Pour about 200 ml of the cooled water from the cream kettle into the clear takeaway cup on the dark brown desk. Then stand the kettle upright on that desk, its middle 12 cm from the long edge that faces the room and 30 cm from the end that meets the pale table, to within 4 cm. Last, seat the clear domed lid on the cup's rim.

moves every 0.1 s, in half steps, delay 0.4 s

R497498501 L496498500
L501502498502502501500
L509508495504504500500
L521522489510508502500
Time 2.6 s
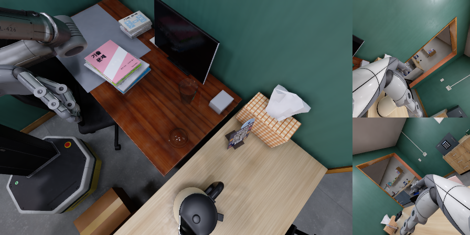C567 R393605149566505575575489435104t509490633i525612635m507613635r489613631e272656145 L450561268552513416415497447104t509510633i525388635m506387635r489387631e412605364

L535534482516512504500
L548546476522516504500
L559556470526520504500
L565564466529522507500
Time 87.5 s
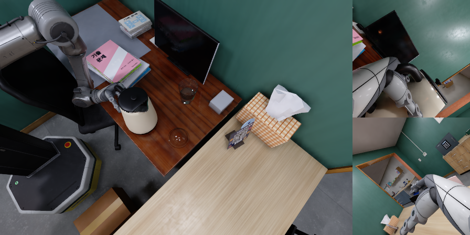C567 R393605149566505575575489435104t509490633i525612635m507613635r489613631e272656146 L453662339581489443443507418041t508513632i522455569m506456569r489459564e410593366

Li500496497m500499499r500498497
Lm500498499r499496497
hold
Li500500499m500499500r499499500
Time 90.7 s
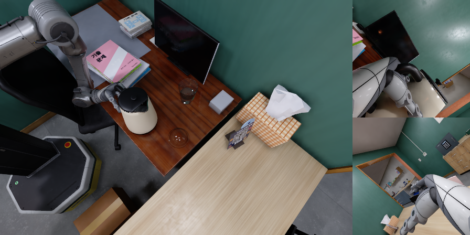C567 R393605149566505575575489435104t509490633i525612635m507613635r489613631e272656146 L453662339581489443443507418041t508513632i522455569m506456569r489459564e410593366

Li501497496m500499498r499497498
hold
hold
Li499499500m500500501r500499500
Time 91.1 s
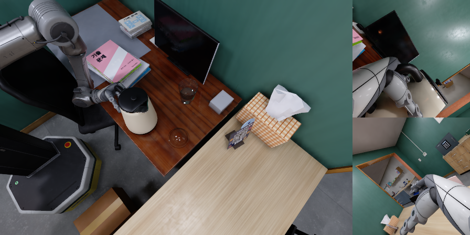C567 R393605149566505575575489435104t509490633i525612635m507613635r489613631e272656146 L453662339581489443443507418041t508513632i522455569m506457569r490460564e410593366

Lm500499501
Li498498499r500499499
Li499497498m500498500r500499498
Li500496497m500498499r500498497
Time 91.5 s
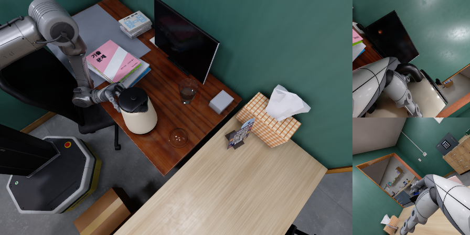C567 R393605149566505575575489435104t509490633i525612635m507613635r489613631e272656146 L453662339581489443443507418041t508513632i523455569m506457569r489460564e410593366

Lm500499498r500497497
Li502497496r499497497
hold
Li501500499m500501500r500499500
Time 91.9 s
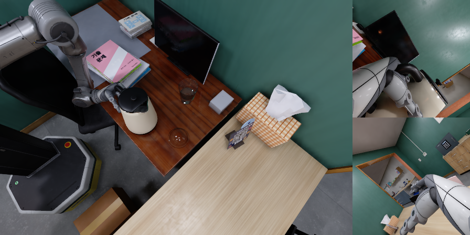C567 R393605149566505575575489435104t509490633i525612635m507613635r489613631e272656146 L453662339581489443443507418041t508513632i521455570m506456570r489460564e410593366

hold
hold
Li500497498m500500499
Li500496497m500499498r500498498
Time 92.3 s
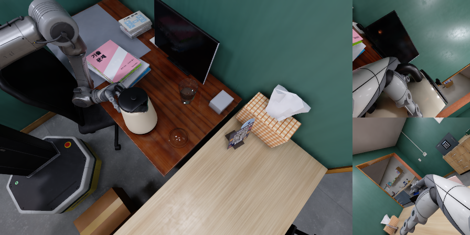C567 R393605149566505575575489435104t509490633i525612635m507613635r489613631e272656146 L453662339581489443443507418041t508513632i522455569m506456569r489459563e410593366

Li499497497r500498497
Li499497496m500498498r500497497
hold
Li501500499m500500501r499500500
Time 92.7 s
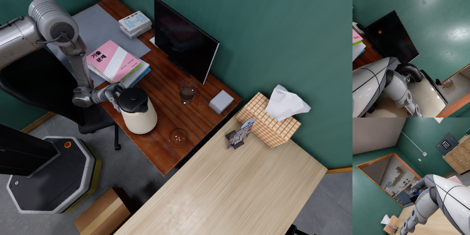C567 R393605149566505575575489435104t509490633i525612635m507613635r489613631e272656146 L453662339581489443443507418041t508513632i522455570m506457569r489460564e410593366

Li502499499
Li503499499
Li502497498r500498499
Li501496497m500500498r500497498
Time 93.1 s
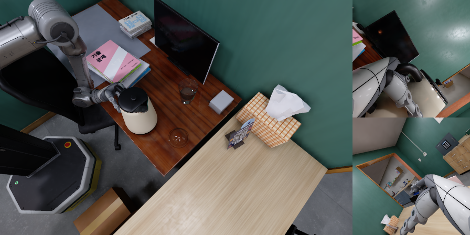C567 R393605149566505575575489435104t509490633i525612635m507613635r489613631e272656146 L453662339581489443443507418041t508513632i521455569m506456569r490459563e410593366

Li499496497m500499498r501496497
Li498496496m501499497
hold
Li500500499m500500501r499500500
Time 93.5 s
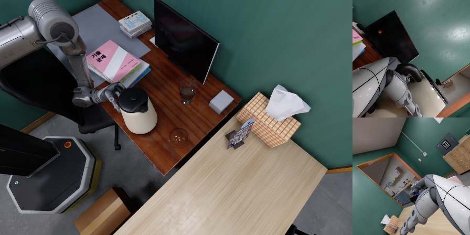C567 R393605149566505575575489435104t509490633i525612635m507613635r489613631e272656146 L453662339581489443443507418041t508513632i524455570m506457570r489460564e410593366

Lm499500501
L495502502t500498501
L491502507t500499500i500499499m500500499r501499499
L486500509t500499500m501499499
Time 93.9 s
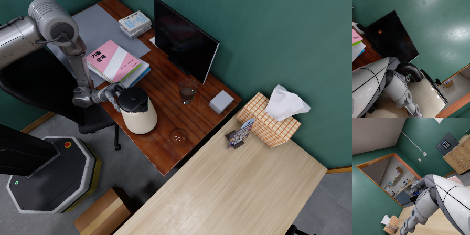C567 R393605149566505575575489435104t509490633i525612635m507613635r489613631e272656146 L453662339581489443443507418041t508513632i522455569m506457568r490459564e410593366

L482496512t500501500i500499500r501499500
L480494513502500501500i500498500r500498500
L480494513503500503500t500501500m500499500
L480496512t500498501i500500530m499498530r499500530
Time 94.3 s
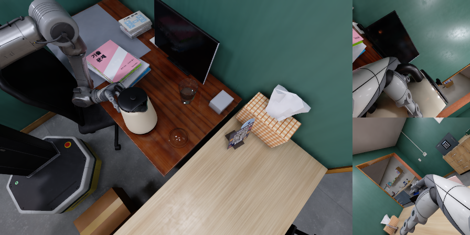C567 R393605149566505575575489435104t509490633i525612635m507613635r489613631e272656146 L452662339581489443443507418041t508514632i522456570m506457570r490460565e410593366

L484498509502500505500t501495502i503467560m499470559r497469560
L487500506504500506500t501493503i505440556m500446557r497448557
L492502503504500506500t501496501i502442529r499453530
L495502502502498505500i500467506m501467508r501466508
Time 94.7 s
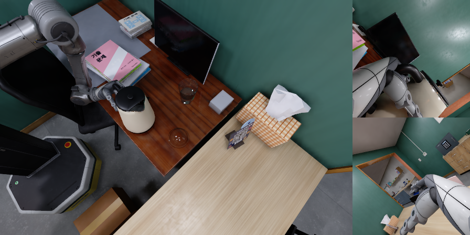C567 R393605149566505575575489435104t509490633i525612635m507613635r489613631e272656146 L450661341581489442443507418044t508516631i522455572m506457571r490460566e410593367

L494500504502500505500i499487500m500479501r501477502
L491498505503500503500i500494499m500485500r501480501
L489498506505500504500i500497499m500491500r501488500
L487500506r500494500
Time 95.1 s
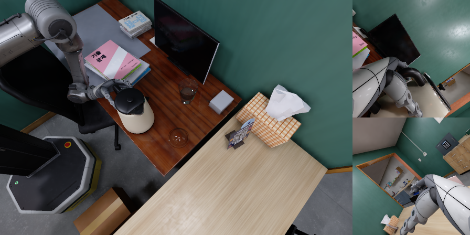C567 R393605149566505575575489435104t509490633i525612635m507613635r489613631e272656146 L448662343581494442443507418091t509510633i525398636m506407634r487412630e409591367

L484500509502500505500i500496499
L480500512502500505500m500499500r500499500
L477498515503500503500
L477498515
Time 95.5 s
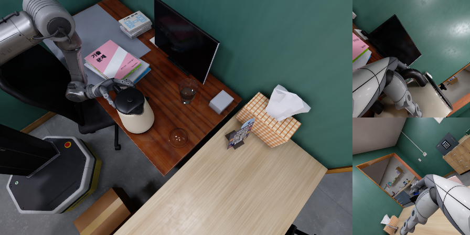C567 R393605149566505575575489435104t509490633i525612635m507613635r489613631e272656146 L447662344582497442443507418104t509510633i525391636m506389635r489389632e408590368

L480500512502500501500
L486500509
L491498505
hold
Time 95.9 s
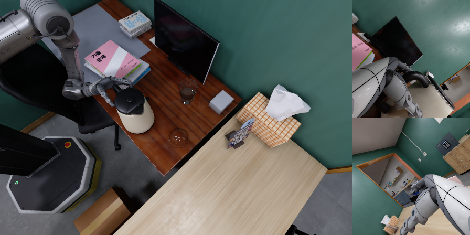C567 R393605149566505575575489435104t509490633i525612635m507613635r489613631e272656146 L443663346582501442443507418104t509510633i525388635m506387635r489387632e408589369

hold
hold
hold
L498500499
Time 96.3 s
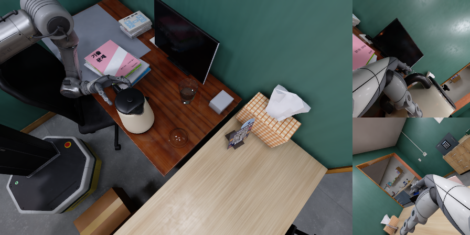C567 R393605149566505575575489435104t509490633i525612635m507613635r489613631e272656146 L441663348582501442443507418104t509510633i525388635m506387635r489387632e407589369

hold
hold
L497498501
hold
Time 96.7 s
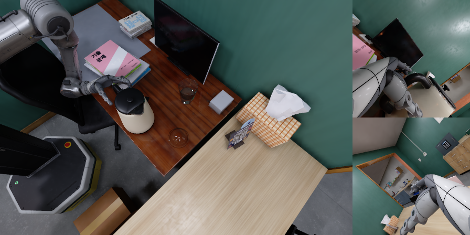C567 R393605149566505575575489435104t509490633i525612635m507613635r489613631e272656146 L441663348582501442443507418104t509510633i525388635m506387635r489387632e407589369

hold
hold
hold
hold
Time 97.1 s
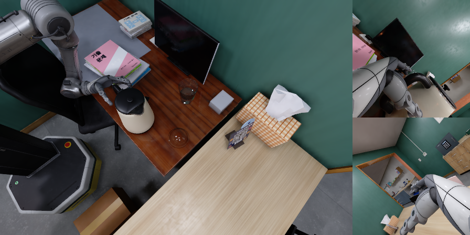C567 R393605149566505575575489435104t509490633i525612635m507613635r489613631e272656146 L441663348582501442443507418104t509510633i525388635m506387635r489387632e407590369

hold
hold
hold
hold
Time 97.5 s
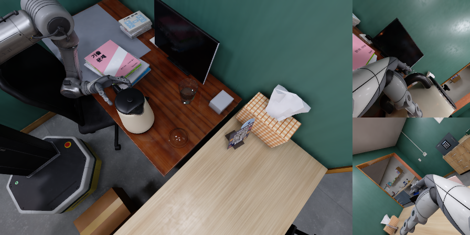C567 R393605149566505575575489435104t509490633i525612635m507613635r489613631e272656146 L441663348582501442443507418104t509510633i525388635m506387635r489387632e407590369

hold
hold
hold
hold
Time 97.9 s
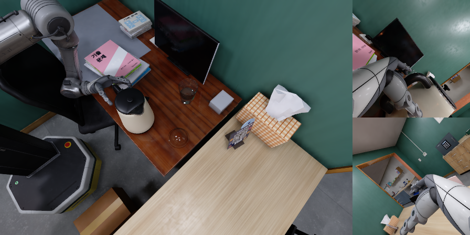C567 R393605149566505575575489435104t509490633i525612635m507613635r489613631e272656146 L441663348582501442443507418104t509510633i525388635m506387635r489387632e407590369

hold
hold
hold
hold
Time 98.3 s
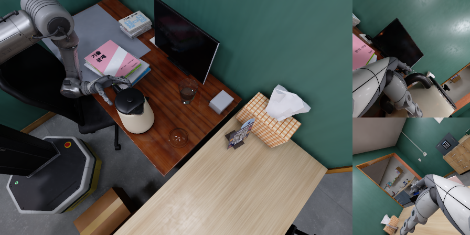C567 R393605149566505575575489435104t509490633i525612635m507613635r489613631e272656146 L441663348582501442443507418104t509510633i525388635m506387635r489387632e407590369

hold
hold
hold
hold
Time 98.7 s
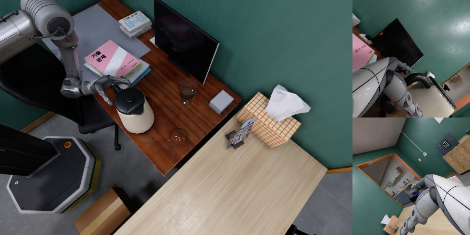C567 R393605149566505575575489435104t509490633i525612635m507613635r489613631e272656146 L441663348582501442443507418104t509510633i525388635m506387635r489387632e407590369

hold
hold
hold
hold
